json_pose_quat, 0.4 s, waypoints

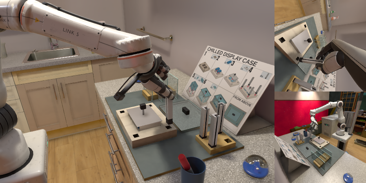R 654 -141 1103, 68 -1 -73, 1 100 -1, 13, tips 22 49 176, 34 83 178, 10 83 177, -14 60 79, -31 59 72. Base. Camera 333 -742 1430, 29 86 -42, 94 -35 -6
{"arm": {"position": [0.654, -0.141, 1.103], "rotation": [0.367, 0.001, 0.930, -0.004], "gripper": 0.013, "thumb": [0.022, 0.049, 0.176], "index": [0.034, 0.083, 0.178], "middle": [0.010, 0.083, 0.177], "ring": [-0.014, 0.060, 0.079], "little": [-0.031, 0.059, 0.072]}, "base": [0.000, 0.000, 0.000]}

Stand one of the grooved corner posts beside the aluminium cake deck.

{"arm": {"position": [0.654, -0.141, 1.094], "rotation": [0.364, 0.003, 0.931, -0.002], "gripper": 0.000, "thumb": [0.026, 0.083, 0.162], "index": [0.031, 0.066, 0.171], "middle": [0.008, 0.067, 0.170], "ring": [-0.014, 0.061, 0.079], "little": [-0.030, 0.059, 0.073]}}
